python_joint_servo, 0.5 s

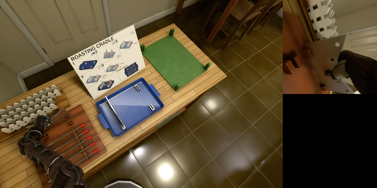R joints 39 15 -13 40 -33 -55 35, 598 -383 841, -15 -53 -83, 90 -42 10, 0, tips 12 33 105, 20 46 105, 5 45 105, -9 34 53, -18 33 48. Torso joints 771. Base. Camera 104 -372 1695, 12 -40 -91, -91 -41 6
arm.servo_j([0.689, 0.253, -0.227, 0.693, -0.580, -0.964, 0.612])
arm.gripper.move(0.000)
arm.move_thumb(0.012, 0.033, 0.105)
arm.move_index(0.020, 0.046, 0.105)
arm.move_middle(0.005, 0.045, 0.105)
arm.move_ring(-0.009, 0.034, 0.053)
arm.move_little(-0.018, 0.033, 0.048)
torso.move(0.771)
base.move(0.000, 0.000, 0.000)

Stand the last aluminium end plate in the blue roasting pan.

arm.servo_j([0.595, 0.304, -0.185, 1.049, -0.475, -1.150, 0.406])
arm.move_thumb(0.013, 0.044, 0.101)
arm.move_index(0.018, 0.040, 0.103)
arm.move_middle(0.004, 0.040, 0.103)
arm.move_ring(-0.009, 0.034, 0.051)
arm.move_little(-0.017, 0.033, 0.045)
